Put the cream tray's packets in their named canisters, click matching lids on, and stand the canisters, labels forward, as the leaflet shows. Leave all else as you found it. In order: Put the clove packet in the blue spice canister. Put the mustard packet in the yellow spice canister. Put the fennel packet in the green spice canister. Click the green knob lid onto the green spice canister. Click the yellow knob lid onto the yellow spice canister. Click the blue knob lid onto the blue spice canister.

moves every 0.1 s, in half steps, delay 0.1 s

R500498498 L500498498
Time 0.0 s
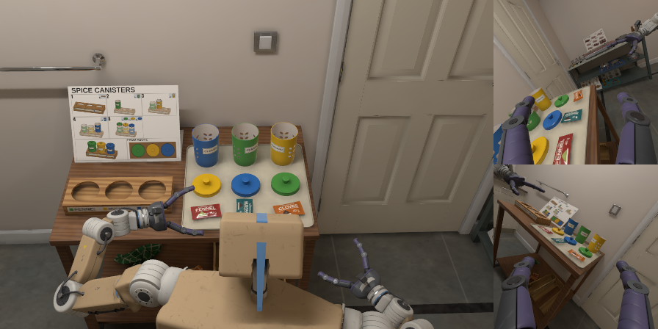C544 R574830482444507582573457553126t500426646i500574647e626840372 L462817517595507529524543413126t500575646i500426647e382830444

R500494498 L500494498
R500486498e502488500 L500486498e502492502
R502476498e502476500 L500474498e504482502
R502468498e502464498 L500466496e502472502
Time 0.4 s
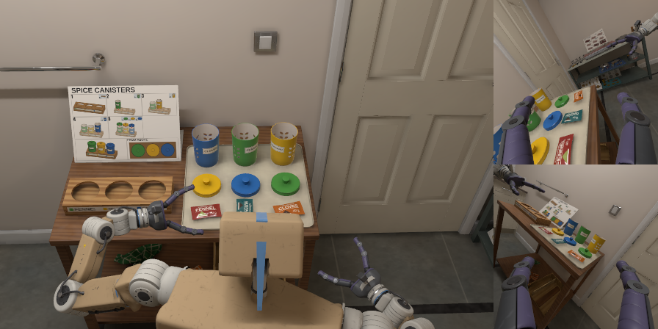C544 R574827482444507582573457553126t500426646i500574647e626837372 L462814517595507529524543413126t500575646i500426647e383828445

R500460498e504458500 L502460496e502464502
R500450498e506454502 L502450498e502458504
R500442498e510450504 L500442498e500456506
R500444498e508450504 L500444498e500454504
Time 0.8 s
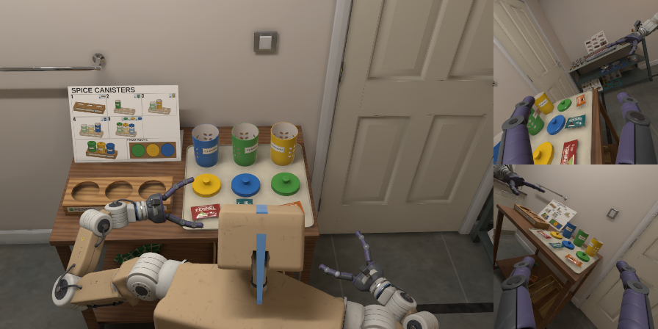C544 R574817482444507582573457553126t500426646i500574647e627828373 L462804517595507529524543413126t500575646i500426647e383820445

R500452498e502454500 L500452498e500456502
R500452498e502454500 L500452498e500456502
R500456496e500458498 L500456498e500458500
R502456498e500456500 L500454498e500458500
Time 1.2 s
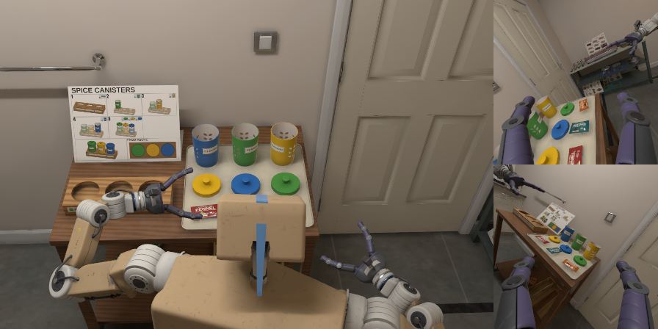C544 R574807482444507582573457554126t500426646i500574647e628818373 L462794517595507529524543413126t500575646i500426647e383810446

R502456498e502456500 L500456498e502460500
R500452498e502454502 L500452498e502458502
R500458498e500458500 L500456498e500458500
R500458498e500458500 L500456498e500458500
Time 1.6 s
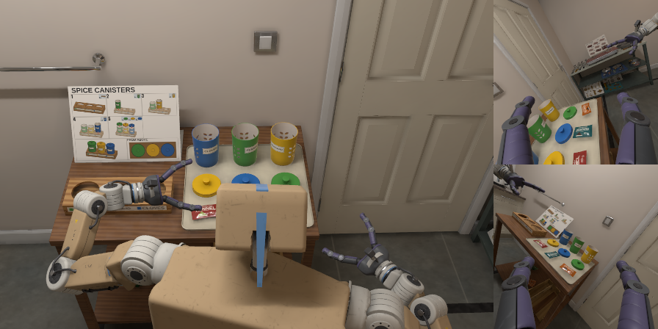C544 R574798482444507582573457553126t500426646i500574647e628808373 L462785517595507529524543413126t500575646i500426647e384801446

R500454498e502456500 L502454496e500458502
R500454498e502456500 L502454496e502458502
R502456498e500456500 L500454498e502458500
R502456496e500456500 L500454498e500458502
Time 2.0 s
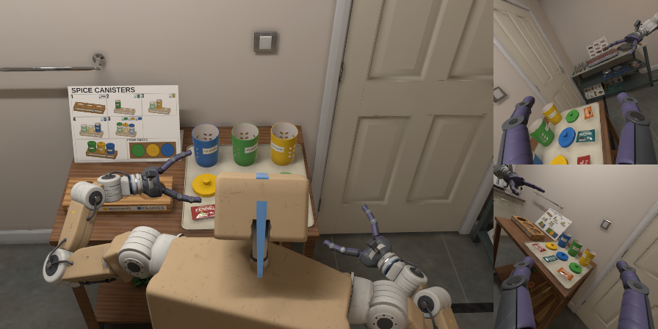C544 R574789482444507582573457553126t500426646i500574647e628799373 L462776517595507529524543413126t500575646i500426647e384792446

R500458496e502458500 L502458496e500460500
R500456498e502458500 L502458496e500460500
R500458498e500458500 L500458498e502460502
R500456498e502456500 L500456498e502458502
